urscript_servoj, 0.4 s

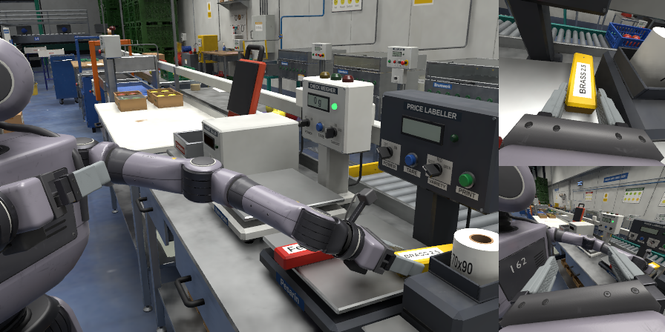R joints 55 24 -6 108 -60 85 -39, 365 -110 359, -19 98 -7, 94 20 28, 94. L joints 85 10 -93 34 28 -62 -99, 763 293 109, 71 54 -45, 60 -80 -1, 54. Torso joints 377. Camera 790 -513 543, -37 88 -30, 92 38 -3
servoj([0.9598, 0.4130, -0.1063, 1.8817, -1.0494, 1.4883, -0.6730]) # right
rq_move(0) # right
servoj([1.4919, 0.1694, -1.6211, 0.5978, 0.4819, -1.0887, -1.7217]) # left
rq_move(109) # left
set_torso([0.377])

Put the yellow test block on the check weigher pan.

servoj([0.9591, 0.4136, -0.1052, 1.8817, -1.0486, 1.4889, -0.6735]) # right
servoj([1.5575, 0.2558, -1.5960, 0.7633, 0.4952, -1.1892, -1.7509]) # left
rq_move(147) # left
